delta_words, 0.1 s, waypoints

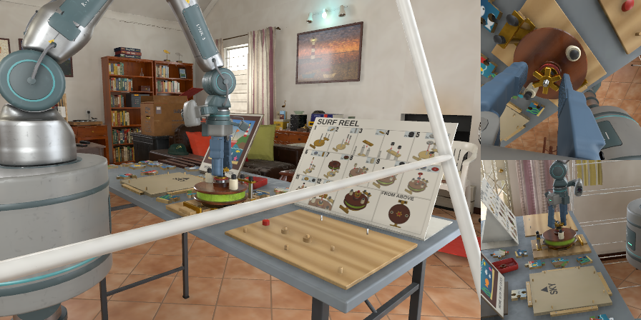R -62 193 976, -1 100 0, -31 0 -95, 56. Base. Camera 1111, 0 16 99, 100 -1 0

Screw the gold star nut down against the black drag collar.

R right 3 up 1 away 2 ccw 5 close 41 B500501500
